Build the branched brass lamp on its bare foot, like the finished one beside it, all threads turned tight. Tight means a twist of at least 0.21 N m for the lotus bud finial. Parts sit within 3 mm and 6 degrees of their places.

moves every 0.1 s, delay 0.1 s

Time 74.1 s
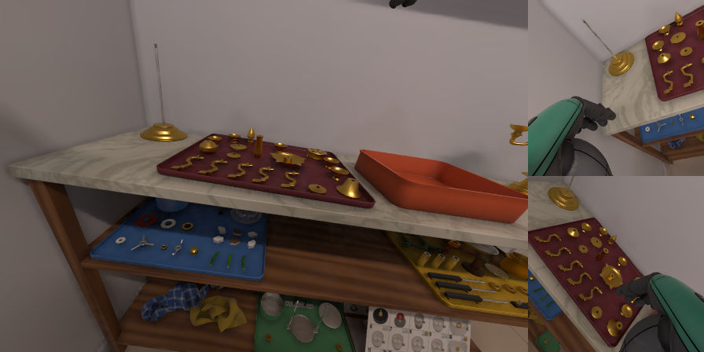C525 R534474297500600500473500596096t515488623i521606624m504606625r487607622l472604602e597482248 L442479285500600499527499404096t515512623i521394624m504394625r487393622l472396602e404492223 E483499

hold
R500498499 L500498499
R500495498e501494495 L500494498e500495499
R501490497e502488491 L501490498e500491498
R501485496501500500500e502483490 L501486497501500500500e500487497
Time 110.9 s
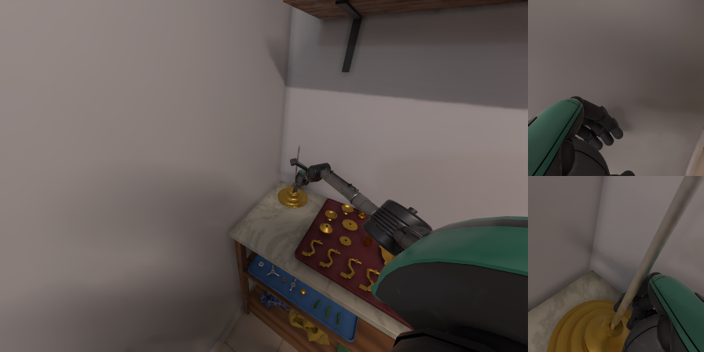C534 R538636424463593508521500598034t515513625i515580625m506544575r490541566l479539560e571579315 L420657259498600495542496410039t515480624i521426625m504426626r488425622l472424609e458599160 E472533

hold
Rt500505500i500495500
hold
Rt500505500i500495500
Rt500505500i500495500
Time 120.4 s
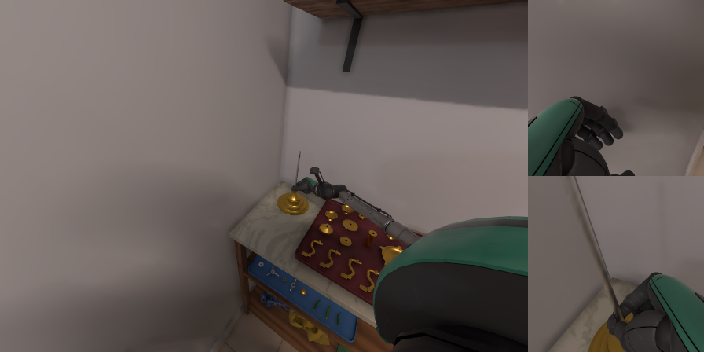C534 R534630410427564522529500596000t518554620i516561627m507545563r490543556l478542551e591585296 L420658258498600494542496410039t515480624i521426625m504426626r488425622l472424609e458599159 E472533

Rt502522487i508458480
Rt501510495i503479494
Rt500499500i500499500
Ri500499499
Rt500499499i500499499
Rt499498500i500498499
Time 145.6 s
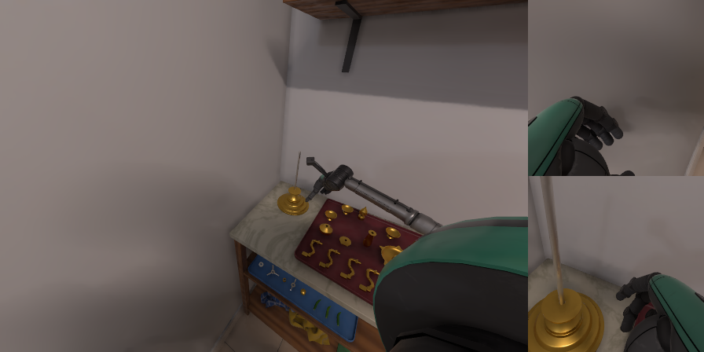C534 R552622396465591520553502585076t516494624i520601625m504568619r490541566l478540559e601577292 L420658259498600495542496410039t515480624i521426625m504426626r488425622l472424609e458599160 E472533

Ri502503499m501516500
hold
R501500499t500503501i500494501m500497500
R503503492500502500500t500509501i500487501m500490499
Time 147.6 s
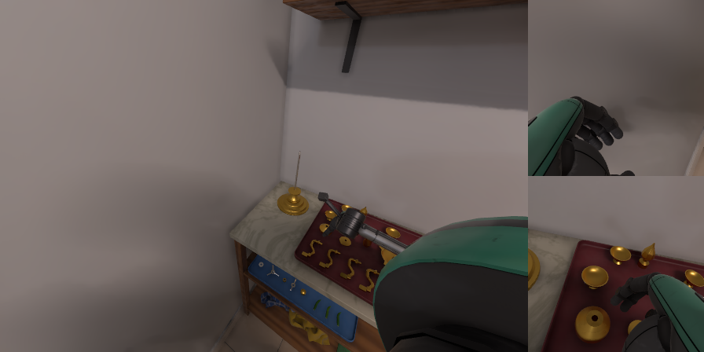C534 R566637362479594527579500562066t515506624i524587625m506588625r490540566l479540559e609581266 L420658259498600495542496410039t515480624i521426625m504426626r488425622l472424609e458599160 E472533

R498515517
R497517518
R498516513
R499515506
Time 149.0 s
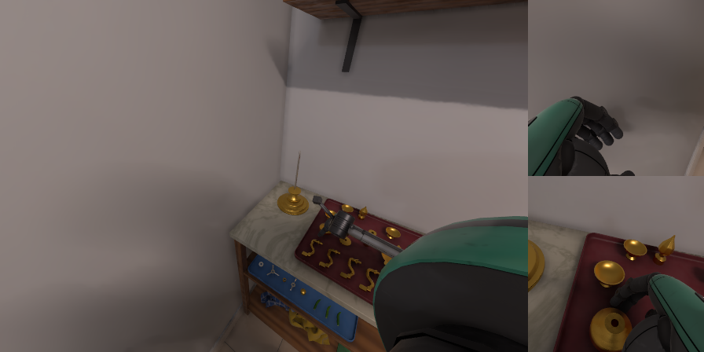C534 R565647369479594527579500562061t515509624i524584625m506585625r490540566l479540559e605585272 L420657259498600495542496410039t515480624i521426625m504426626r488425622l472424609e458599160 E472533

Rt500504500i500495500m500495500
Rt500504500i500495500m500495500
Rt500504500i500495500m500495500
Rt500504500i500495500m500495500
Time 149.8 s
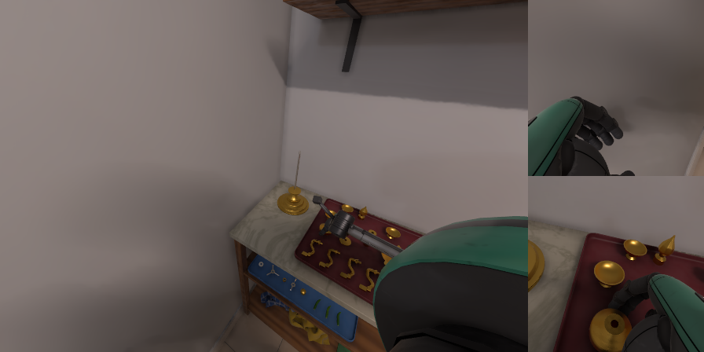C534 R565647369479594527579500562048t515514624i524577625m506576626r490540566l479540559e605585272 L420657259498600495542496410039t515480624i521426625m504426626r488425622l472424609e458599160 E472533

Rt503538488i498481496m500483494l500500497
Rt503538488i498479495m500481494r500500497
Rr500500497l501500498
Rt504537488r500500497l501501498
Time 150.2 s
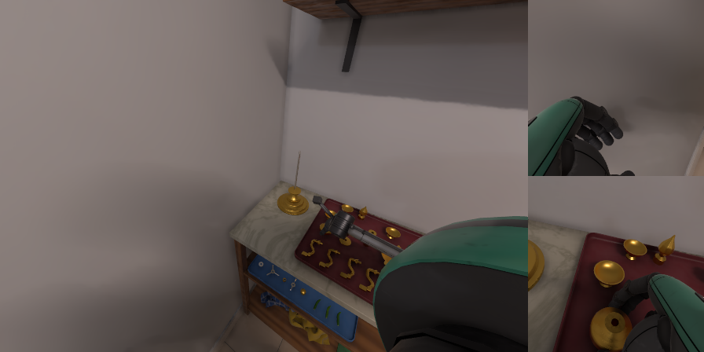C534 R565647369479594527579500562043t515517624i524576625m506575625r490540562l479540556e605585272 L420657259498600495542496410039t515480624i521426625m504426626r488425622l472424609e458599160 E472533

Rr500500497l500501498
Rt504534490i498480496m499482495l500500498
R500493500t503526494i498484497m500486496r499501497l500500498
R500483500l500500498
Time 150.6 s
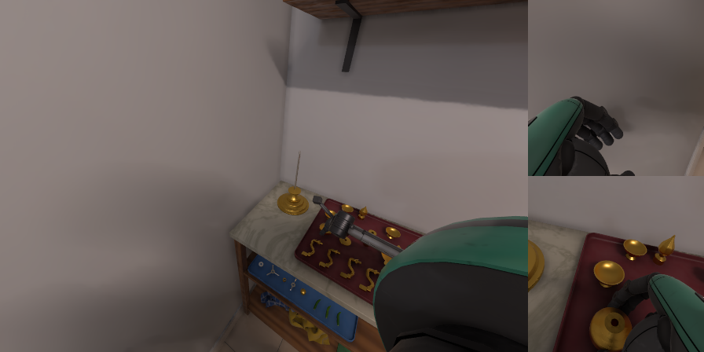C534 R565647369479594527579500562043t515517624i524576625m506575625r491540559l479540554e605585272 L420657259498600495542496410039t515480624i521426625m504426626r488425622l472424609e458599160 E472533

R499470501t503529493l500501498
R500459500t503534491i498482497m499484495r500501499e507487504
R498455504t504537489i498481496m499482494r500502499l500501499e507485508
R495454511500498500500t504539487i498480495e504486515
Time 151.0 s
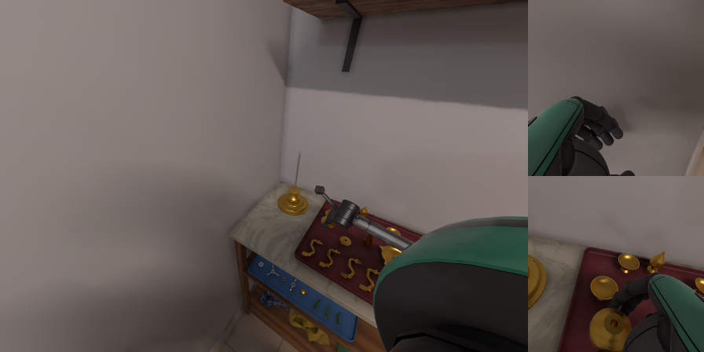C534 R565634369479594527579500562044t515517624i524576626m506574625r490541556l478541551e607582272 L420657259498600495542496410039t515480624i521426625m504426626r488425622l472424609e458599160 E472533

R492458521500496500500e500488523
R488463530500494499500e496488531
R486467536500493499500e493486535
R486468539500493500500e490487535
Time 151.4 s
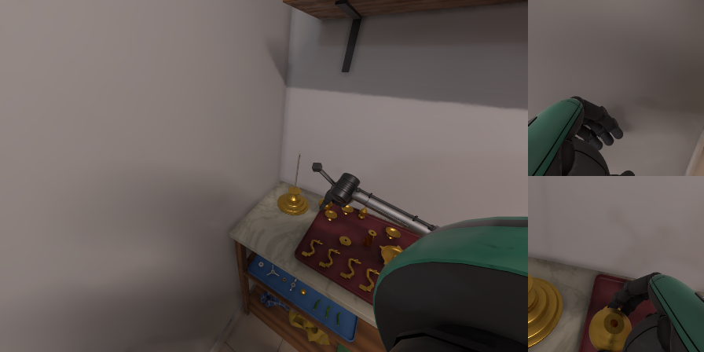C534 R561618379478594525575500567043t515517624i524575625m505574625r490543556l478542551e607577281 L420657259498600495542496410039t515480624i521426625m504426626r488425622l472424609e458599160 E472533

R486467539500493501500e487489533
R488465537501493501500
R490462535501493500500
R492460533501493500500
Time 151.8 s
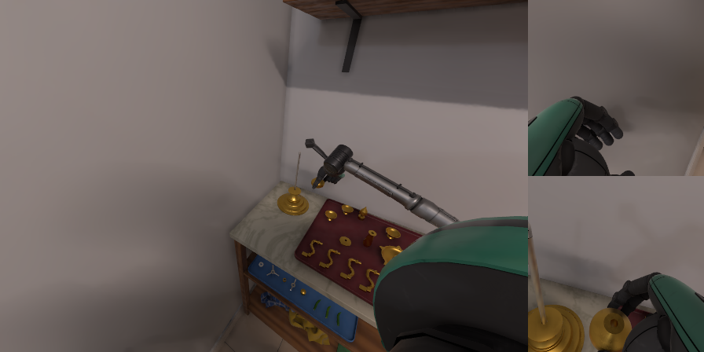C534 R555604395474594522567501574043t515517624i524575625m505574625r490543556l478542551e602572295 L420658259498600495542496410039t515480624i521426625m504426626r488425622l472424609e458599159 E472533

R494457532501493500500
R496456530501493500500
R498456528501494500500
R499457525501495500500
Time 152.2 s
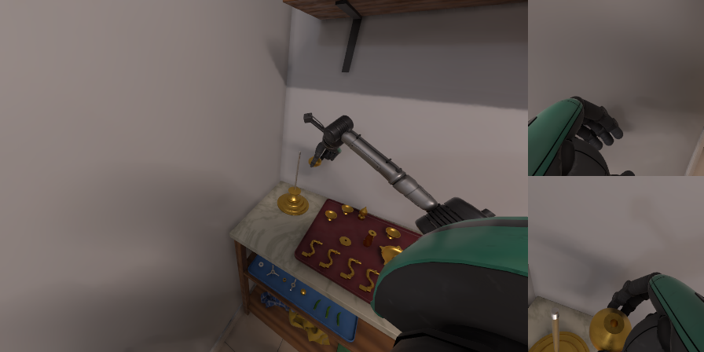C534 R552587408472594519559501581043t515517624i524575625m505574625r490543556l478542551e593570307 L420658259498600495542496410039t515480624i521426625m504426626r488425622l472424609e458599159 E472533

R500461521501495500500
R500470516501496500500
R499480510
hold
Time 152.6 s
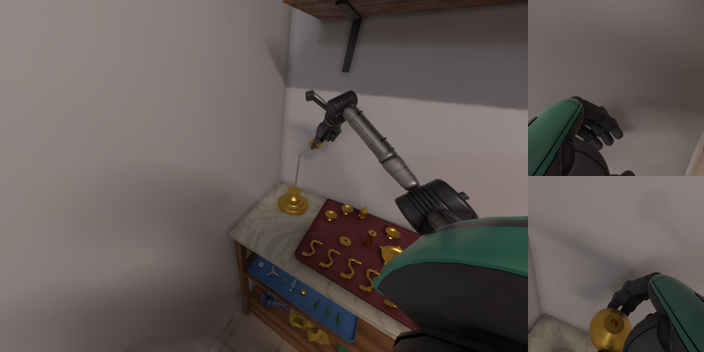C534 R552575416471594518554501584043t515517624i524575625m505574625r490543556l478542551e585565315 L420658259498600495542496410039t515480624i521426625m504426626r488425622l472424609e458599160 E472533

R500496500
hold
Rt505538488i497479495
hold
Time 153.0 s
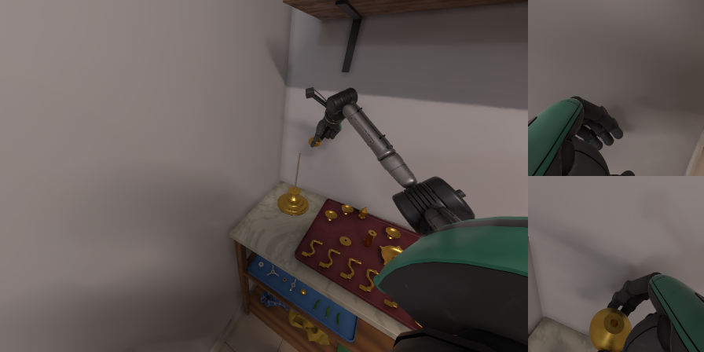C534 R552573417471594518554500584043t515517624i524575625m505574625r490543556l478542551e583564316 L420658259498600495542496410039t515480624i521426625m504426626r488425622l472424609e458599160 E472533

hold
R499497499
hold
hold
hold
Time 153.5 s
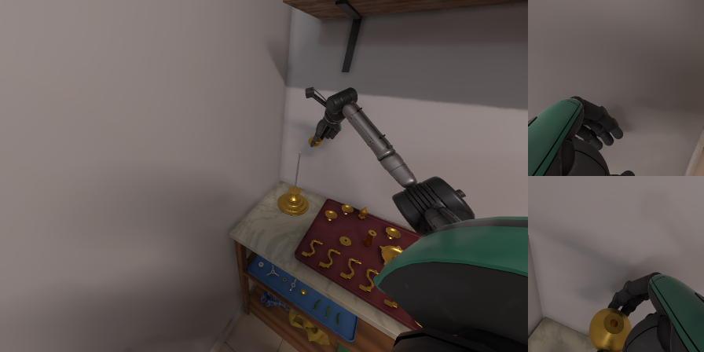C534 R552572417471594518554500584043t515517624i524575626m505574625r490543556l478542551e583564316 L420658259498600495542496410039t515480624i521426625m504426626r488425622l472424609e458599160 E472533

R490499495500499501500
R480499491
R473500489501500502500
R473500489
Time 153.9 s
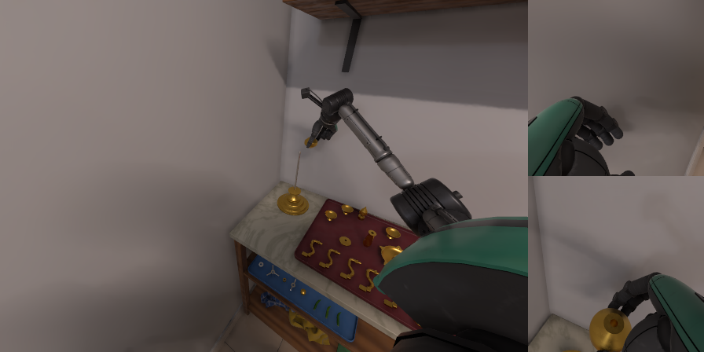C534 R546573415470594518553501585043t515517624i523575626m505574625r490543556l478542551e582565316 L420658259498600495542496410039t515480624i521426625m504426626r488425622l472424609e457599159 E472533

R476500490500500501500
R481499492500499501500
R490500495
R497503498
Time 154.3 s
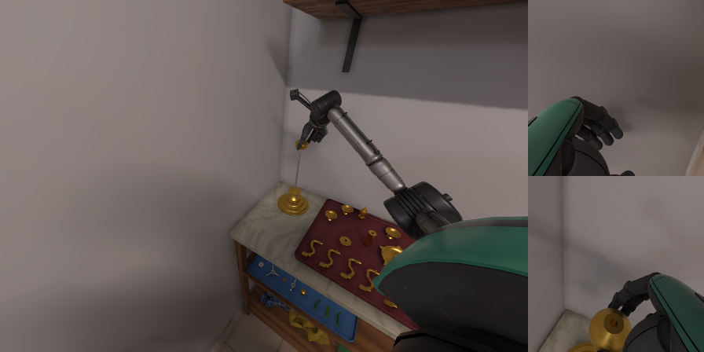C534 R537574412468593519553501585043t515517624i523575626m505574625r490543556l478542551e580568316 L420658259498600495542496410039t515480624i521426625m504426626r488425622l472424609e458599160 E472533

R500503499e503499499
R500504499
R500504499
R500505499
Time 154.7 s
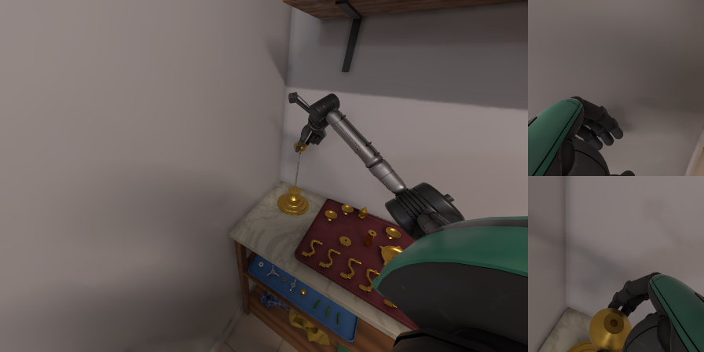C534 R537576412468593519553501585043t515517624i523576626m505574625r490543556l478542551e581568316 L420657259498600495542496410039t515480624i521426625m504426626r488425622l472424609e458599160 E472533

R500503499
hold
hold
hold
R500510499
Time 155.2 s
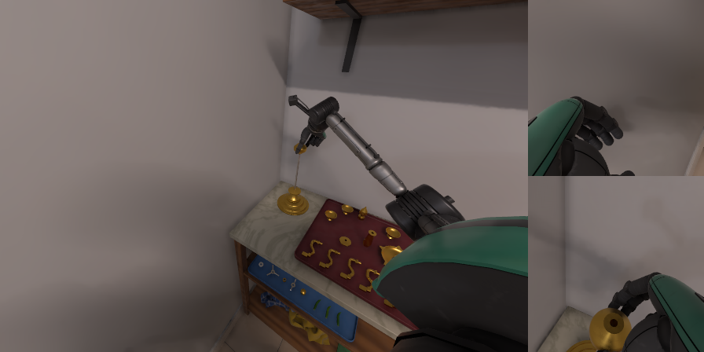C534 R537577412468593519553501585043t515517624i523576626m505574625r490543556l478542551e581569315 L420657259498600495542496410039t515480624i521426625m504426626r488425622l472424609e458599159 E472533

R500522499
R499528499
R499527499t503538488m501482494
R499528498
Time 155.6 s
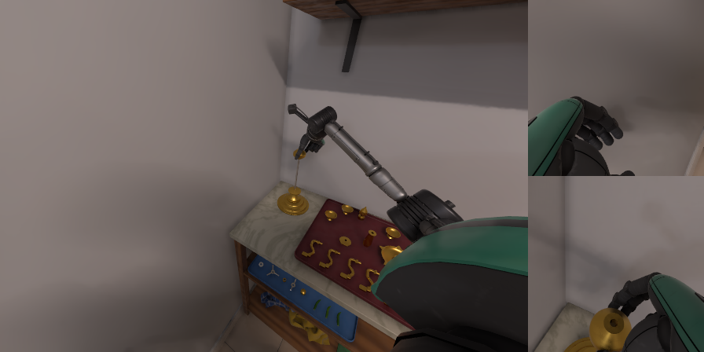C534 R537584412468593519553501585043t516517624i524576626m505574625r490543556l478542551e582571313 L420658259498600495542496410039t515480624i521426625m504426626r488425622l472424609e458599160 E472533

R499528498
R499528499
R499528499
R499528498
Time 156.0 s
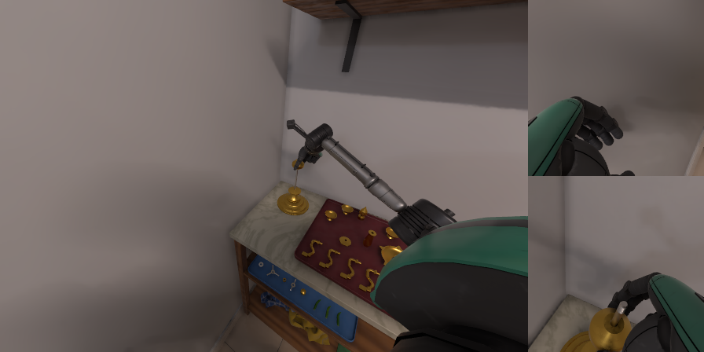C534 R537598412468593519553501585043t515517624i524576626m506574625r490543556l478542551e583575311 L420657259498600495542496410039t515480624i521426625m504426626r488425622l472424609e457599159 E472533

R499528498e502506495
R499528498
R499529498
R499528499
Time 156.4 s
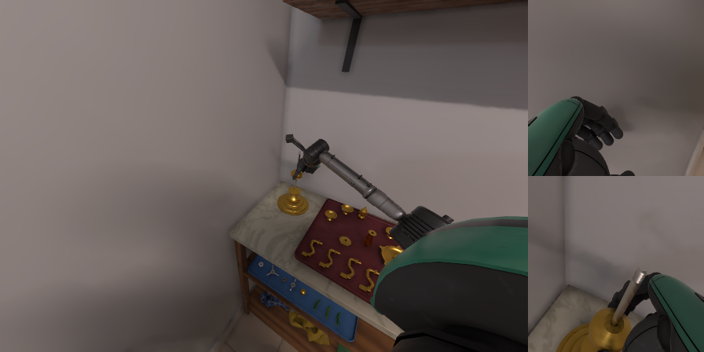C534 R537610412468593519553501585043t515517624i524576626m506575625r490543556l478542551e583578308 L420657259498600495542496410039t515480624i521426625m504426626r488425622l472424609e457599159 E472533

R499527498
R498520498
R499514498
R499510498500500500500
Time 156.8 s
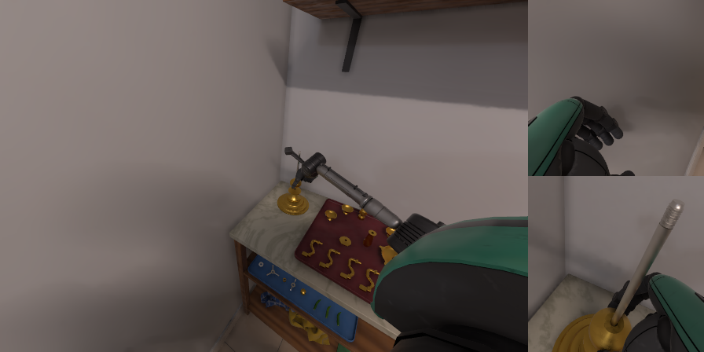C534 R537621412468593519553501585043t515517624i524576626m506575626r490543556l478542551e582582307 L420657259498600495542496410039t515480624i521426625m504426626r488425622l472424609e458599159 E472533

R499508498
R498504499
hold
hold
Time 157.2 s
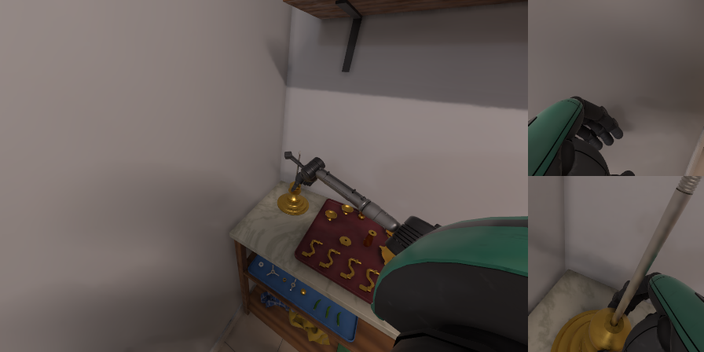C534 R537625412468593519553501585043t515517624i524576626m506575626r490543556l478542551e581583306 L420657259498600495542496410039t515480624i521426625m504426626r488425622l472424609e458599159 E472533

R499498498
R499499499t503530492i498484496m500486495
R499499499t501510499i499494499m500495499
Rt500499500i500501500m500501500
Rt500499500i500501500m500501500
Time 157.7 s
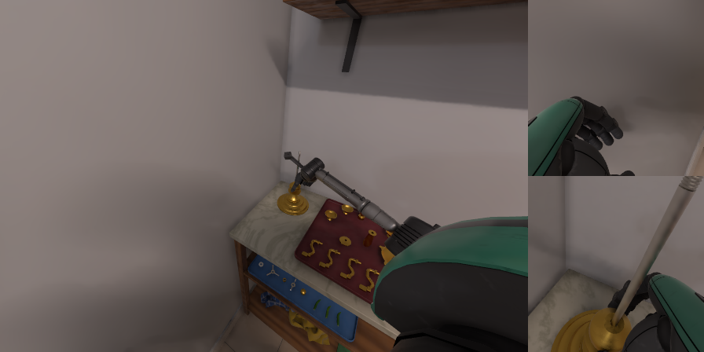C534 R537625412468593519553501585045t515516625i524577626m506576626r490543556l478542551e581583306 L420657259498600495542496410039t515480624i521426625m504426626r488425622l472424609e458599160 E472533

Rt500499500i500501500m500501500
Rt500498500i500502500m500501500
Rt500494500i500505500m500505500r500499501l500499501
Rt500491499i499510499m500511499r500497503
Rt500492500i500508500m500511499r500498506l501498505
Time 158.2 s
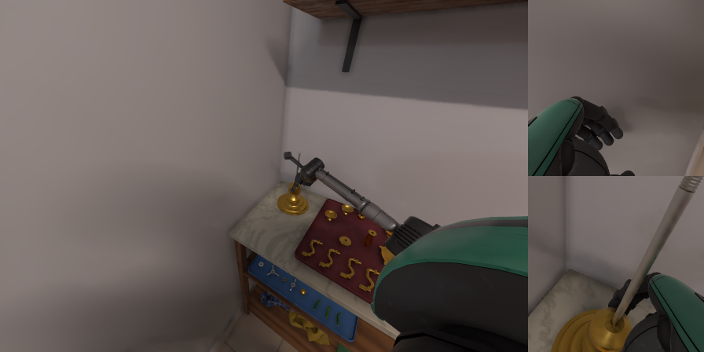C534 R537625412468593519553501585052t515513625i524580626m506579626r490542556l478541551e581583306 L420657259498600495542496410039t515480624i521426625m504426626r488425622l472424609e458599160 E472533

Rt500496500i500504500m500505500l501499504
R501499499r500500503
R505492496t500501500i500499500m500498500r500500502l500500502
R510484492m500499500r500500502
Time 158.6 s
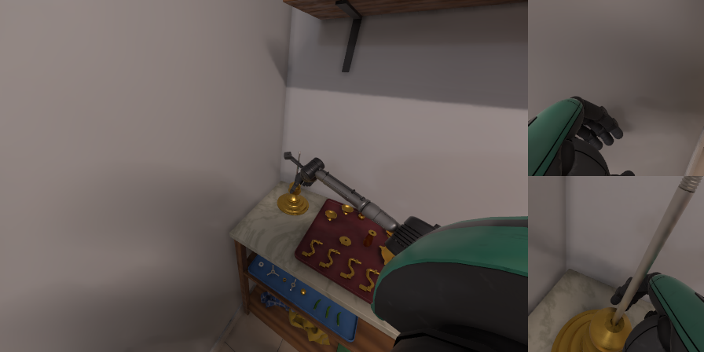C534 R537625412468593519553501585068t514505624i524588625m506589626r490540562l479540556e582583306 L420657259498600495542496410039t515480624i521426625m504426626r488425622l472424609e458599160 E472533

R517481485r500500502l500500502
R523481478r500500502l500500502
R524483474r500500502e536480482
R523485475
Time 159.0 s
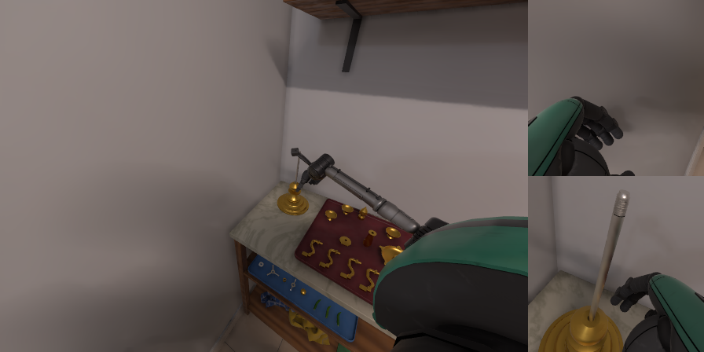C534 R542619407468593519553501585067t514506624i524587625m506588625r490540564l478540558e591579302 L420657259498600495542496410039t515480624i521426625m504426626r488425622l472424609e458599160 E472533

R518488479l501500501
R513491485
R507495492
hold
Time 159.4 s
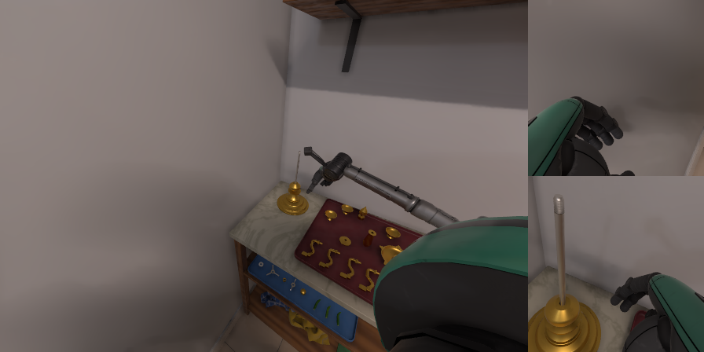C534 R552612397468593520553500585067t514506624i524587625m506588626r490540566l479540559e603571296 L420657259498600495542496410039t515480624i521426625m504426626r488425622l472424609e458599160 E472533

hold
hold
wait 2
R500501500
hold
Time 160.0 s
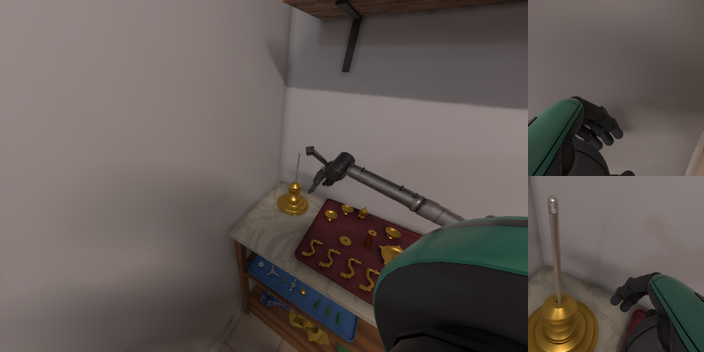C534 R552612396468593519553501585067t514506624i524587625m506588626r490540566l479540559e604570295 L420657259498600495542496410039t515480624i521426625m504426626r488425622l472424609e458599160 E472533

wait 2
Ri499501500m500499500
Rt501496501i498505501m499487496
Rt501489500i495512500m499466480
Rt501485499i494515498m500462462
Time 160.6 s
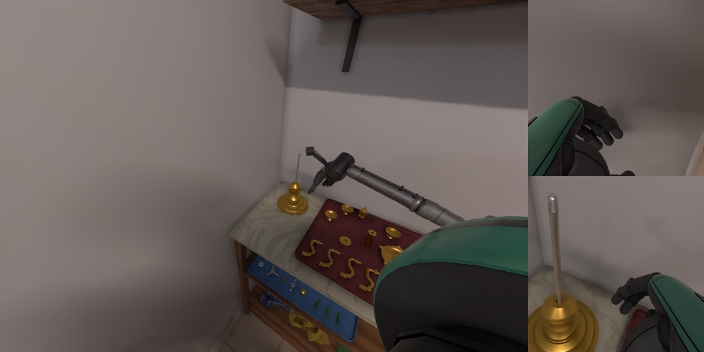C534 R552612396468593519553501585067t515503625i522592626m506578623r490540566l479540559e603570295 L420657259498600495542496410039t515480624i521426625m504426626r488425622l472424609e458599160 E472533

Rt500487498i494511497m501474460
Ri496506498m501490475
hold
Rm500499494
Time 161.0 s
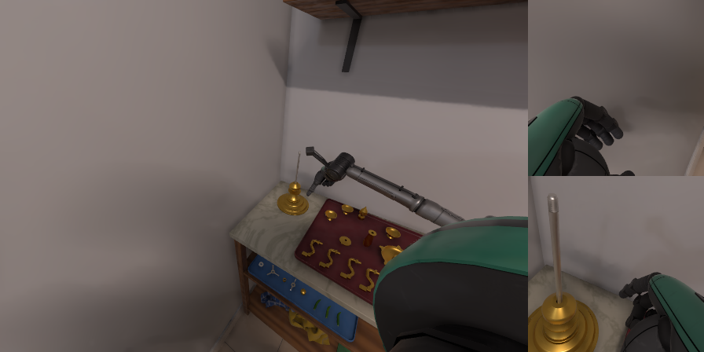C534 R552612396468593519553501585071t515489623i515606623m506544579r490540566l479540559e603570295 L420657259498600495542496410039t515480624i521426625m504426626r488425622l472424609e458599160 E472533

hold
Rm500500497
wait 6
R500500499t500502501i500498501
R502503495500504500500t500511501i500487502
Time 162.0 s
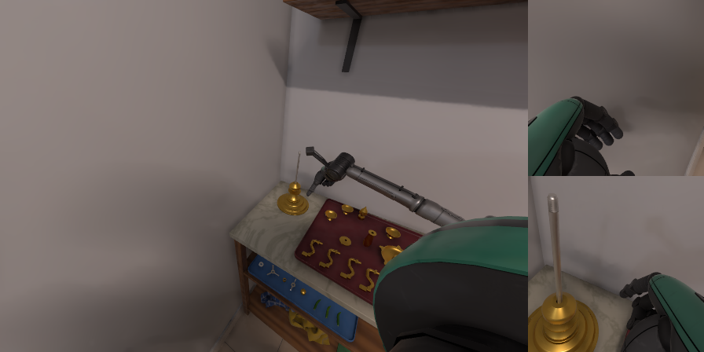C534 R552612396468593519553501585072t515488623i515606623m506543575r490540566l479540559e603570295 L420657259498600495542496410039t515480624i521426625m504426626r488425622l472424609e458599160 E472533

R505506491500509500500t500515501i500482498
R507509486499513500500i500486496
R509512481499516500500i500490488
R510515477500519500500i501490485
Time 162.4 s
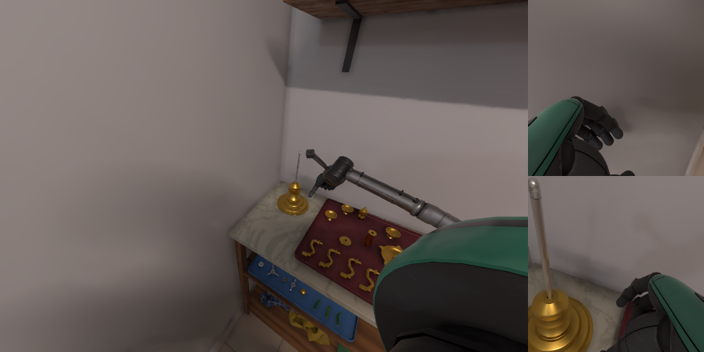C534 R554615393471593522562501578049t515502626i515588622m506543575r490540566l479540559e604571293 L420657259498600495542496410039t515480624i521426625m504426626r488425622l472424609e458599160 E472533

R512517475500522500500t500500497i500496492e500510491
R513518474499524500500t500505493i500498495e498512492
R512519473499524499500t501511485e495514492
R512519473499524499500t501512491i500497499e493516492
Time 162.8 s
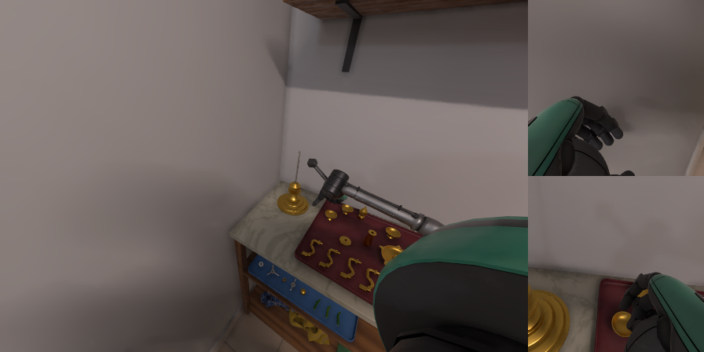C534 R560622383479593530583502555040t515506622i515579610m506543575r490540566l479540559e604575289 L420657259498600495542496410039t515480624i521426625m504426626r488425622l472424609e458599160 E472533

R513518474499525499500t500510502i502490497m500500497r500500498l500500498e492516493
R513519473499525500500t499496501i500500499m500501500r500500501l500499500
R512518474499524500500t500499494i500502499m500500501r500500501
R512519474499524499500t500499490i499505501r500500501l500500501
